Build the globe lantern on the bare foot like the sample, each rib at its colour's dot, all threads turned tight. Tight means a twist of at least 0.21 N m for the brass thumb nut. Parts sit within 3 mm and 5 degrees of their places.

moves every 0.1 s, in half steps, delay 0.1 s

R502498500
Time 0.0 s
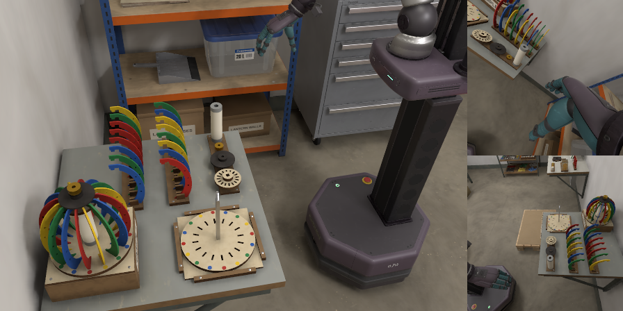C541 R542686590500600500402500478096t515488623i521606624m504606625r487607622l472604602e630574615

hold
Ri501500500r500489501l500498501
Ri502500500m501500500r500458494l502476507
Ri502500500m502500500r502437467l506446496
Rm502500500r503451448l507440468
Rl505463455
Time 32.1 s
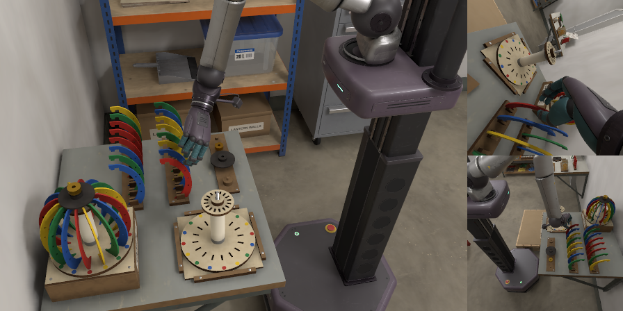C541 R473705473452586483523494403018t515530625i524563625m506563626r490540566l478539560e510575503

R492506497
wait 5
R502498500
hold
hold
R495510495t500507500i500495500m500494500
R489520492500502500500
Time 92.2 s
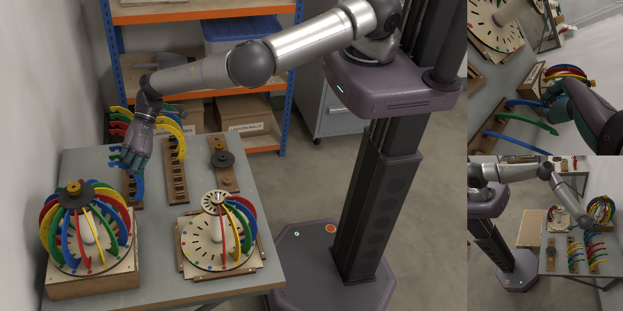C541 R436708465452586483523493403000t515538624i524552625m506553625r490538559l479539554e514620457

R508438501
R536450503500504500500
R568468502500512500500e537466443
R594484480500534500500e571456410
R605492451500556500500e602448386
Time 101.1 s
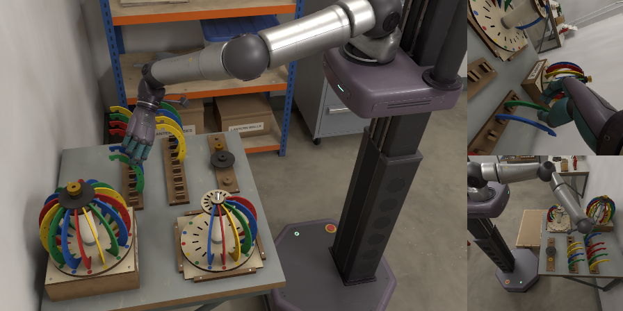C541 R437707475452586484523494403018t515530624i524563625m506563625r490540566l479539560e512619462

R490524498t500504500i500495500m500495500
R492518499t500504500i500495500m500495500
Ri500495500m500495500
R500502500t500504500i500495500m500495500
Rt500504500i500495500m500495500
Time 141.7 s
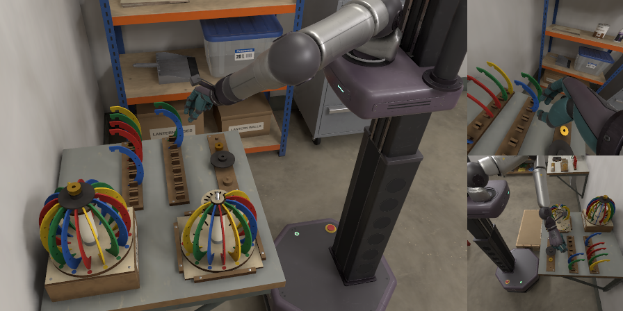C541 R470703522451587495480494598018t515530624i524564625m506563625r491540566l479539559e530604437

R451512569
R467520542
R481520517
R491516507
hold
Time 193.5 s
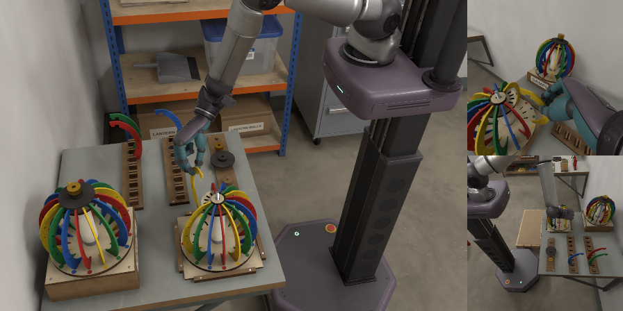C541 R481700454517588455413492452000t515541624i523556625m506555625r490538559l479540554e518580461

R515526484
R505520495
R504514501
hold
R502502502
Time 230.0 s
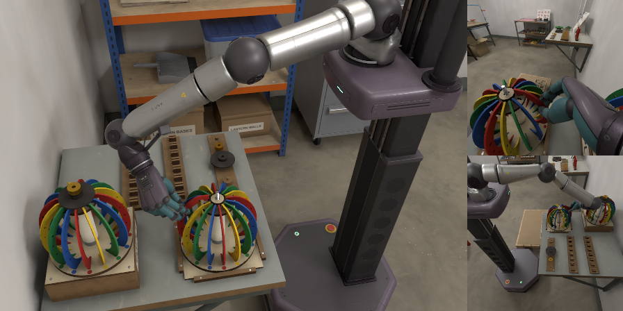C541 R474707428558581504513495401000t515539624i524553625m507553625r491538559l479540553e512621462

hold
hold
R502498502
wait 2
R503500505500498498500
R503500507
R503504507
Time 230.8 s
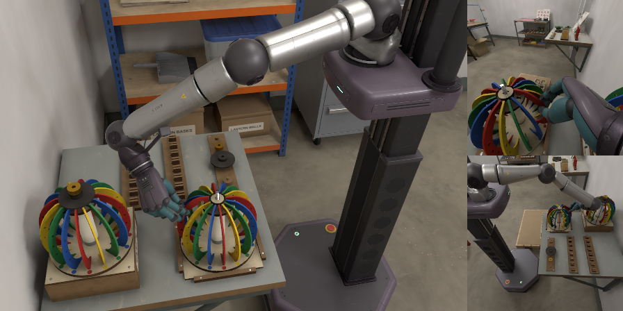C541 R474708428558581504513495401000t515539624i524553625m507553625r491538559l479540553e512623462

R501506506
R501508504
R502508502
R504508503
R504508503
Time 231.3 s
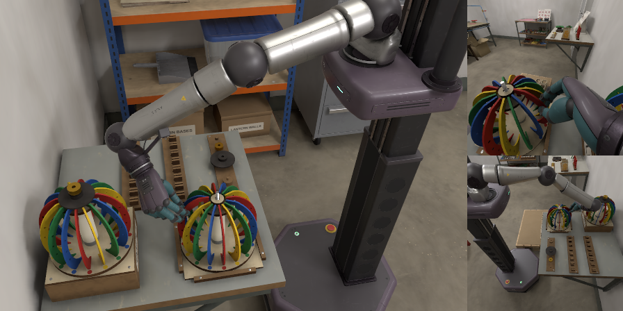C541 R474710428559581504514496401000t515539624i524553625m507553625r491538559l479540553e512625463

R502506502
R502506502
R502508502
R504508503
hold
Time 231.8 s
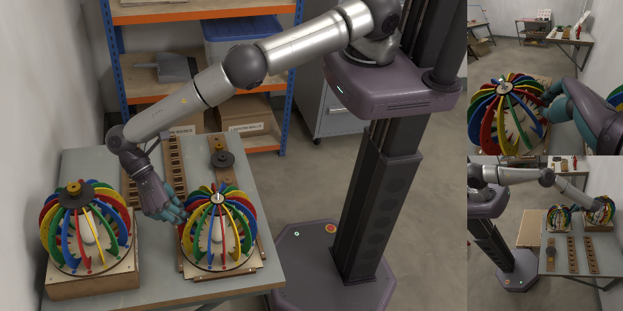C541 R474712428559581504514495401000t515539624i524553625m507553625r491538559l479540553e511627464

R502498502
hold
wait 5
R504498503t500505498i499497499m500497499
R504496503t500499500i500501500m500501500
Rt500498500i500503500m500502500
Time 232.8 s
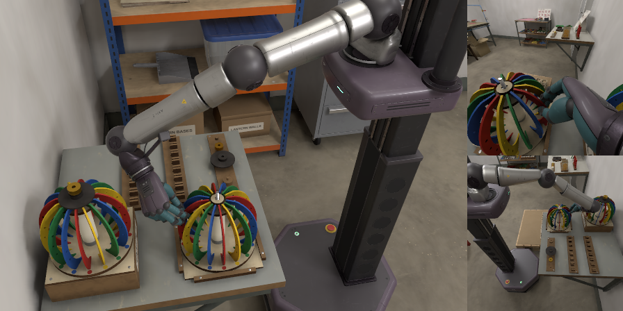C541 R474712428559581504514496401000t515538624i524553625m507553625r491538559l479540553e511628465

R502494502t500496500i500505500m500505500
R495488503t500496500
R488478502t500498500i500505500m500505500r500500501l500500501
R482472501r500500502l500499503
R480468501r500501504l500499504
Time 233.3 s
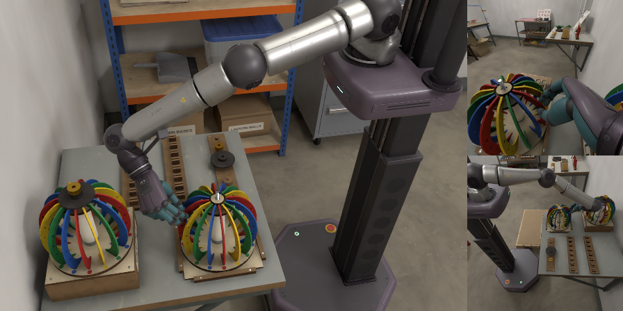C541 R473710428559581504514496401011t515534624i524559625m507560625r491538560l479540554e511627465

R486476502t500499500m499501500
Rl500500503
Rr500501501
Rr500501501
hold
R504492503t500493500i500507500m500507500r499501501
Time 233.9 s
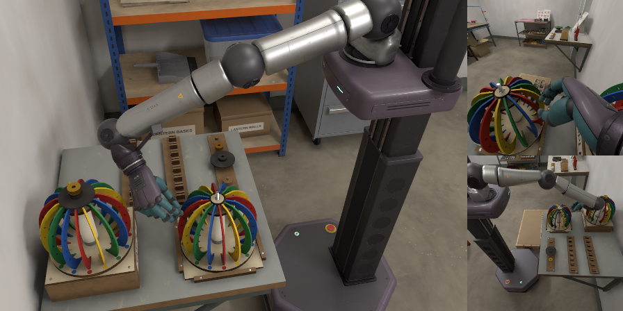C541 R470707428559581504514496401013t515533624i524561625m506561625r491539564l479539559e510628467

R503462505t500483500i500517500m500516500r499501501
R506430513r500501502
R515416545499502504500t500491500
R528426581499504506500r500500501
R539468615498508510500
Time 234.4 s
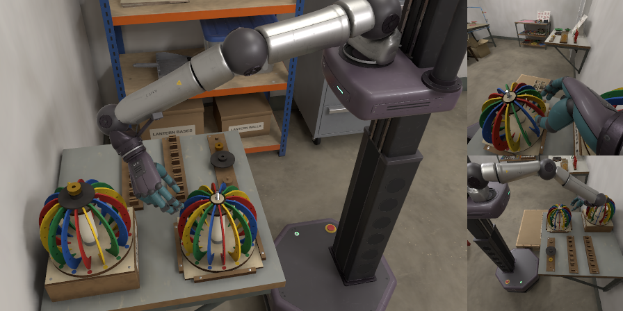C541 R471696432558582504513495401045t515517624i524577625m506577625r490540566l478539559e511617463

R548512637500510514500
R552548650501514518500
R554560652500518524500
R553564654501524531500
R554562652503526535500
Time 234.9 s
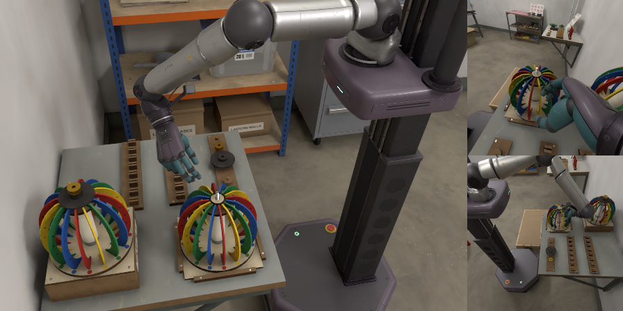C541 R481701461546589498503496400046t515517624i524578625m506577625r490540566l478539559e512600462

R556564652506530537500
R556564650508532542500
R556564650510532542500
R556564648512532542500
R549572629513528536500
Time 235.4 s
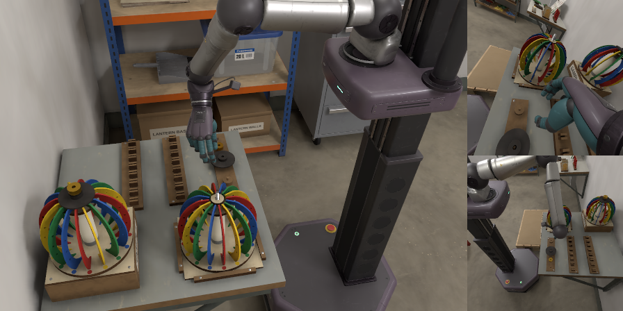C541 R491716493518598494480498402046t515517624i524578625m506577625r490540566l478539559e508598473

R541582601512524530500
R527578563509514520500e484568548
R514566530
R505546509
R500528500
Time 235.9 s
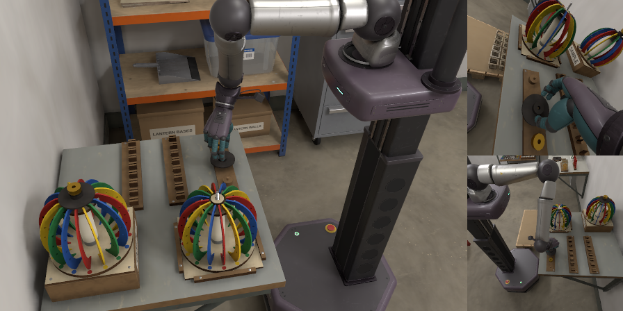C541 R497732510500600499468500405046t515517624i524578625m506577625r490540566l478539559e503609486

R502516500
hold
hold
hold
R502502500t500504500i500496500m500497500
R502506500t500512500i500488500m500488500
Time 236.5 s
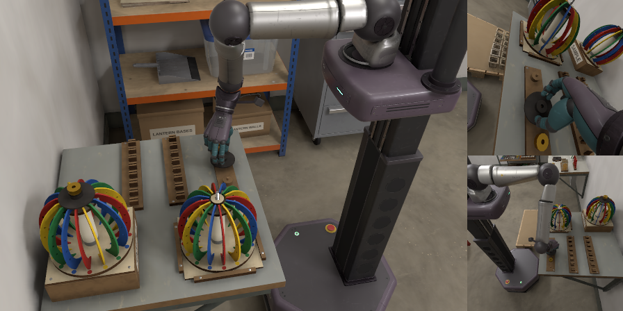C541 R497735510500600500468500405045t515517624i524577625m506577625r490540566l478539559e503612487

Rt500512500i500488500
Rt500510500i499488500m500488500
Rt500502500i499495500m500495500
Rt501504499i499497499m500498499r500500499
Rt502519494i499492497m500493496r500500497l500501498
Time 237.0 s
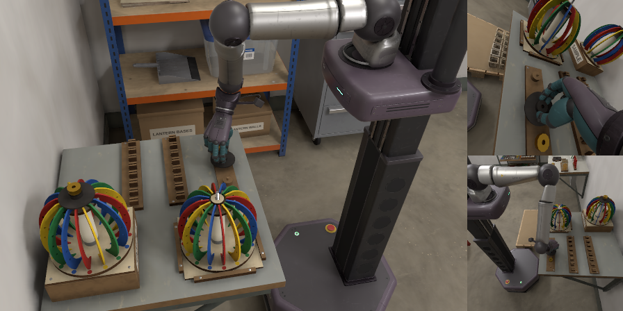C541 R497736510500600500468500405024t515526625i524565626m506564626r490540566l478539559e503613487

Rt503531487i498486494m499487493l501500497
Rt504533486i498484494m499486493r500500497l501501497
Rt504533486i497481493m500484493r500500497l501501498
Ri497480493r500500497l501501498
Rm500484493r500500497l500500498
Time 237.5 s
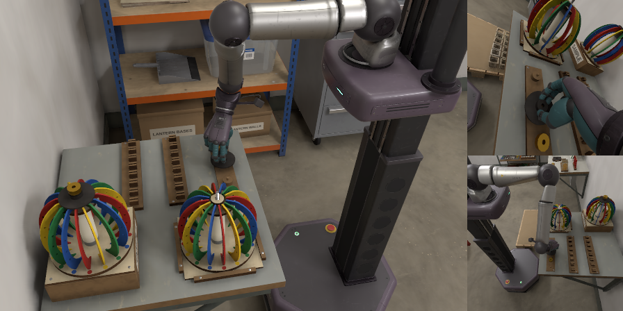C541 R497736510500600500468500405020t515530623i525565625m506564625r490540562l479540555e503613487

Rt504530487i497482494r500500497l500500498
Rt504529489i496483495m499485494l500500498
Rt504528489i496484495m499486494r500501497l500501498
R500498500t504526490m499487494
R500492500t504525491i497485495m499487495l500501499
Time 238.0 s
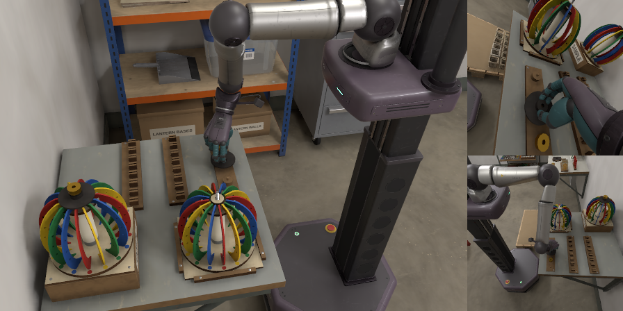C541 R497736510500600500468500405020t515530624i524565626m506564625r490541557l479541552e503613487

R500482500t503524491i498485495m500488495r499501499l500501499
R502466500t503523492
R502452498500502500500i498486495m500489495r500502499
R502436484
R501424466
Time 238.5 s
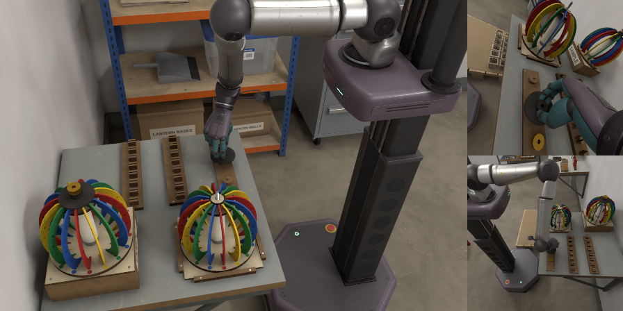C541 R497730510500600500467500406020t515529624i524565625m506564625r490542556l478542551e503609486

R501420429500504500500
R500420397500506500500e541410417
R499422372498508500500e555406405
R501420365498508500500
R501420363498510500500
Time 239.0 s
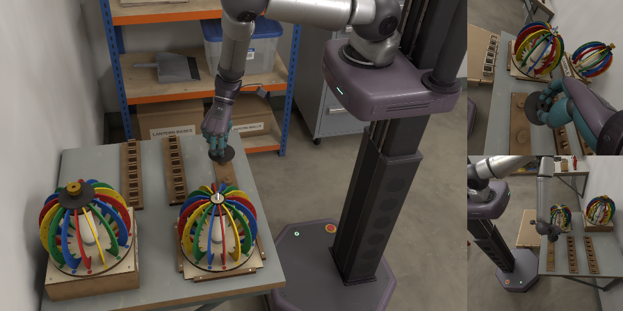C541 R496713491500600500464500407020t515529624i524565625m506563625r490543556l478542551e510591473

R501420363498510500500
R501420363498512500500
R501420363498512500500e600410443
R499420362498510502500
R501422365498510502500
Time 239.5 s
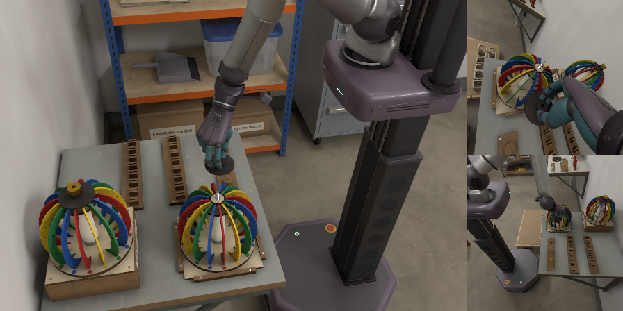C541 R496696461500600499456499410020t515529624i524565625m506563625r490543556l478542551e528569457

R500428370498508502500
R500438383
R499470413500504500500
R501504443
R500524474e498524473
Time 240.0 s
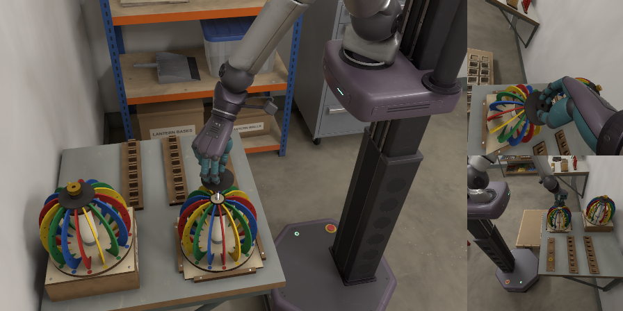C541 R496684435500600498452498412020t515529624i524565625m506563625r490543556l478542551e546555452

R502526490
R502520500498500502500
R502512502
hold
R502502502
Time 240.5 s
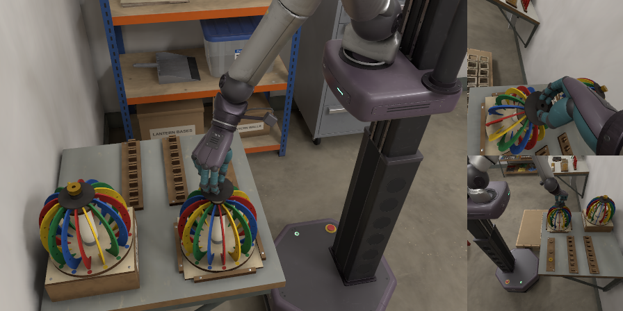C541 R495689433499600498451498413020t515529624i524565625m506563625r490543556l478542551e545560448

hold
hold
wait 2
R501502504502500498500
R501506504
R501510504
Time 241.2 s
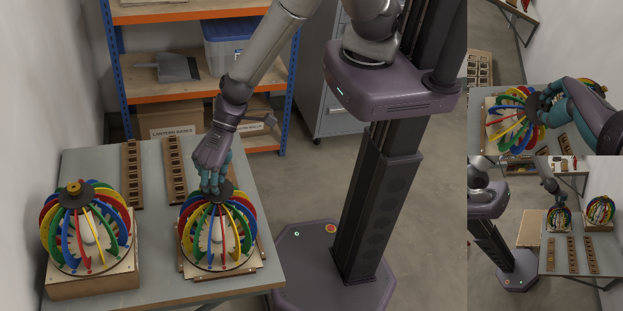C541 R496689433499600498451498413020t515529624i524565625m506563625r490543556l478542551e545560448

R504512503
R504512503
R502512502
R502512502
R502512502
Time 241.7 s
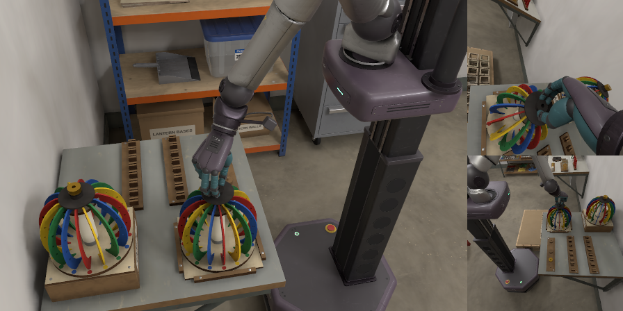C541 R496692433500600499452499413020t515529624i524565625m506563625r490543556l478542551e544562447

R502512502
R502512502
R502512502
R502512502
R501512504
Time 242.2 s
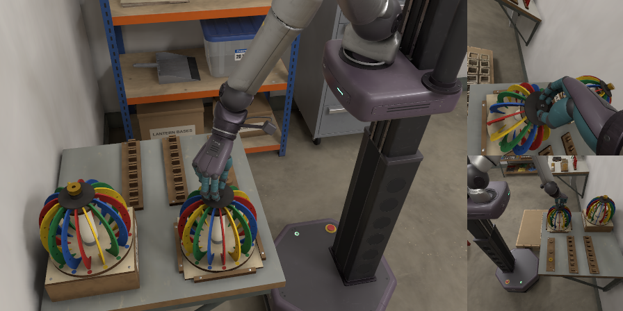C541 R496695433500600499451499413020t515529624i524565625m506563625r490543556l478542551e542565446

R501512504
R502508502
hold
Rt503525491i498486495m500490496
hold
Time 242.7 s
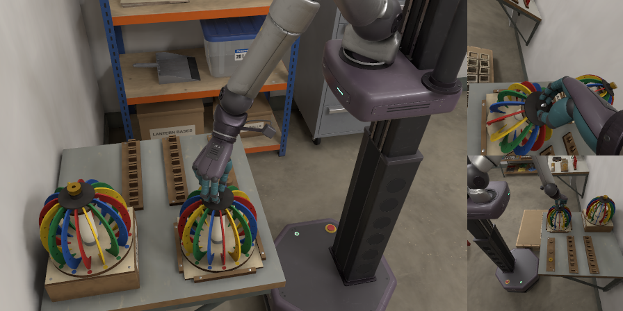C541 R496697433500600499451499413020t515529624i524565625m506563625r490543556l478542551e541567445

hold
R502500502t501513496i498493498m500495498
R502498502t501500500i499500500m499500500
Rt500498500i500502500m500502500
R502492502t500496500i500504500m500504500
R501462504t500491500i500510500m500511500r500499502l500499501
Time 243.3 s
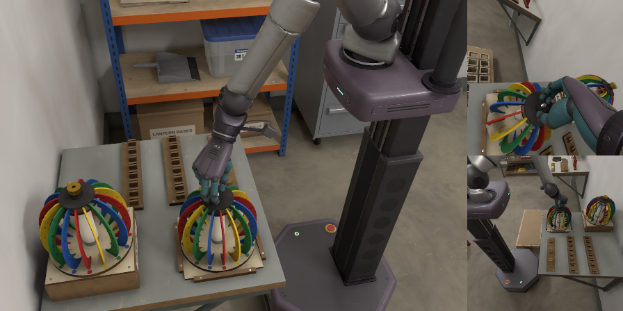C541 R496697433500600499451499413025t515526624i524567625m506565625r490543556l478542551e541567445

R502434512t500488500i500512500m500513500r500497503l501498505e526448526
R500440553500496500500t500491500i500508500m500509500r500498506l500499503e511454536
R501472597500492500500t500496500r500499504l501499505e478482539
R498516633500488500500l500499504e437522539
R496546645500484500500r500500502e413554537
